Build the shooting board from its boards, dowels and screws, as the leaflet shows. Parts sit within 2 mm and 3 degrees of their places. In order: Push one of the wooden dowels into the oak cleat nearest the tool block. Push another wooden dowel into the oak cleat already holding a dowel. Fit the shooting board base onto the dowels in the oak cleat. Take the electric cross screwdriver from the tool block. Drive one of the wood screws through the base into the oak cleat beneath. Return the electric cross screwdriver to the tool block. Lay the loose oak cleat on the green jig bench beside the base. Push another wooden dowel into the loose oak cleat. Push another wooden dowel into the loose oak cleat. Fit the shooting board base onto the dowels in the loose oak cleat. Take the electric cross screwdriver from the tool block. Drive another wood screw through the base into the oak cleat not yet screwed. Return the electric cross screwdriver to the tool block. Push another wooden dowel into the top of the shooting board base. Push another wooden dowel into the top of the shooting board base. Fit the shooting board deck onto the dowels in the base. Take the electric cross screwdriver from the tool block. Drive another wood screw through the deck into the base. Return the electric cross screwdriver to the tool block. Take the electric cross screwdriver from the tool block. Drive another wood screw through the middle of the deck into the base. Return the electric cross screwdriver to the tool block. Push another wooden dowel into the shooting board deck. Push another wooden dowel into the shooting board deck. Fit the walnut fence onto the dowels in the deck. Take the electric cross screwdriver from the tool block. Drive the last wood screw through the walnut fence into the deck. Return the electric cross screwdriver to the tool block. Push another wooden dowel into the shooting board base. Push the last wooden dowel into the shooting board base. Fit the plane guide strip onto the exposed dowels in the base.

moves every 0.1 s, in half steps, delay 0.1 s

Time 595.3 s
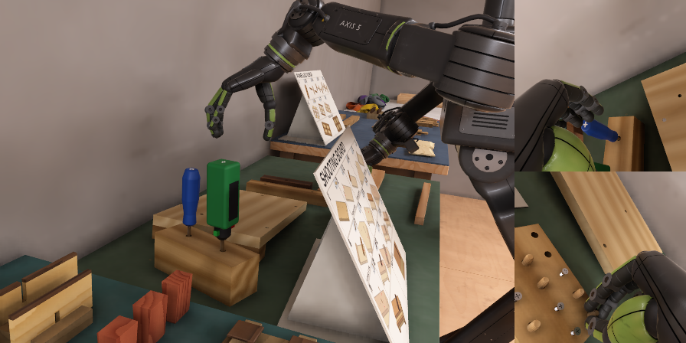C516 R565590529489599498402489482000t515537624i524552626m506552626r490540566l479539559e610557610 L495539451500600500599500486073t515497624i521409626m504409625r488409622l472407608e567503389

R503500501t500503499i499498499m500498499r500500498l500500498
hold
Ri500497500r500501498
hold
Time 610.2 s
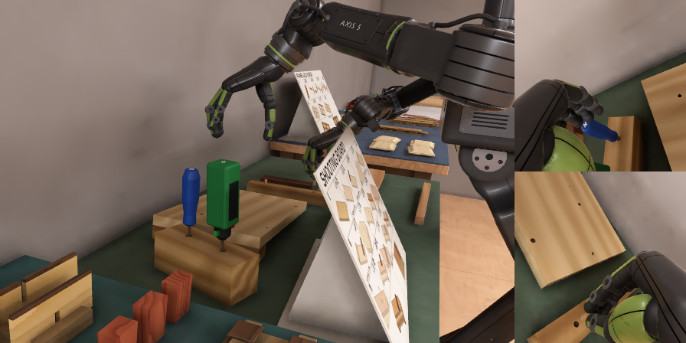C516 R546583551487599498403487482000t514540625i524552626m506555625r490540563l479539557e613540626 L495539451500600500599500486073t515497624i521409626m504409625r488409622l472407608e567503389

hold
hold
R503506501
R505514502
R505520502
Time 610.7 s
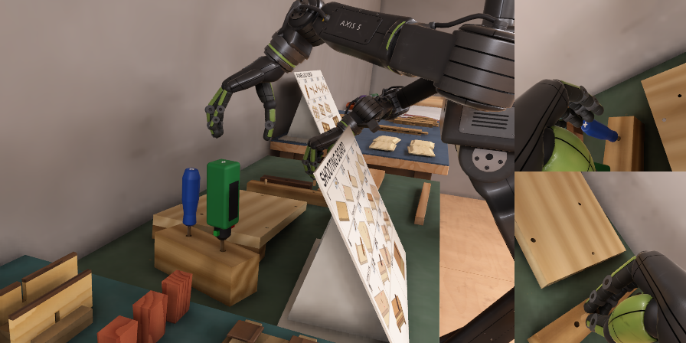C516 R546584551487599497403487482000t514540625i524552626m506555625r490540563l479539557e613540626 L495539451500600500599500486073t515497624i521409626m504409625r488409622l472407608e567503389

R504520505
R501516504
R499510503
R499506503
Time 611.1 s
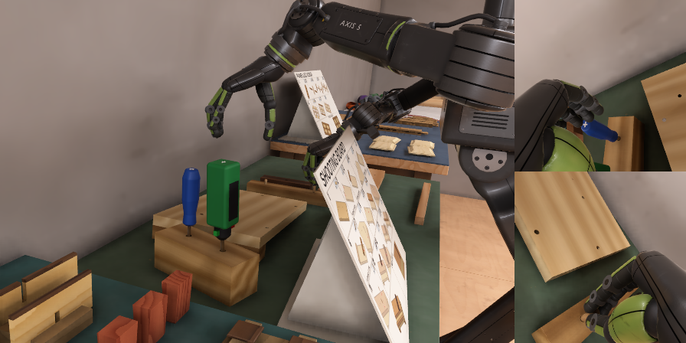C516 R546588552487599497403487482000t514540625i524552626m506555625r490540563l479539557e615542625 L495539451500600500599500486073t515497624i521409626m504409625r488409622l472407608e567503389

R499504503
R501502504
R503502501
R504502500
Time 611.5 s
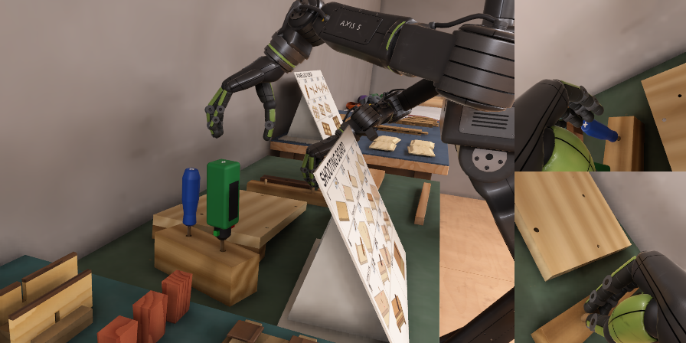C516 R546589552487599498403487482000t514540625i524552626m506555625r490540563l479539557e615542625 L495539451500600500599500486073t515497624i521409626m504409625r488409622l472407608e567503389

R504504500
hold
hold
R502494499
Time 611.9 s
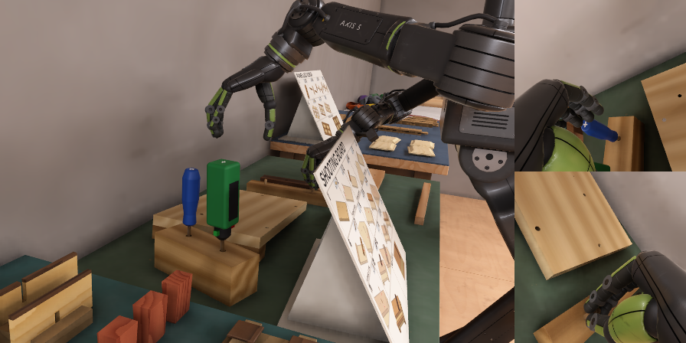C516 R546589552487599497403486482000t515540625i524552626m506555625r490540563l479539557e615542625 L495539451500600500599500486073t515497624i521409626m504409625r488409622l472407608e567503389

R502490499
hold
R503494501
hold
